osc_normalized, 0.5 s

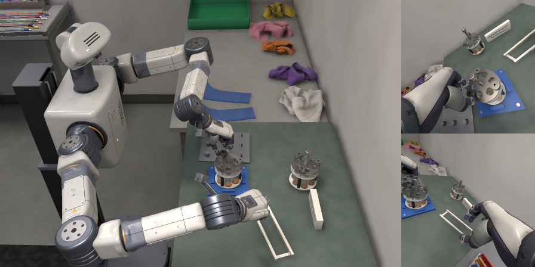R 559 -374 183, 0 31 -95, 82 54 18, 38, tips 14 20 125, 24 73 125, 6 73 125, -10 40 66, -22 39 60. L 491 -58 113, 0 0 -100, -98 -21 0, 7, tips 16 -31 124, 16 -61 125, 7 -45 70, -10 -41 63, -21 -40 57. Camera 495 -1082 1069, -6 76 -65, 100 4 -4

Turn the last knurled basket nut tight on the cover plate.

[0.000, 0.000, 0.000, 0.000, 0.000, 0.000, 0.20, 0.000, 0.000, 0.000, 0.000, 0.000, 0.000, 0.000, 0.000, 0.000, 0.000, 0.000, 0.000, 0.000, 0.000, 0.000, 0.000, 0.000, 0.000, 0.000, 0.000, 0.000, 1.00, -0.026, -0.017, 0.001, 0.030, 0.015, -0.006, 0.000, 0.000, 0.000, 0.000, 0.000, 0.008, 0.000, 0.000, 0.000]
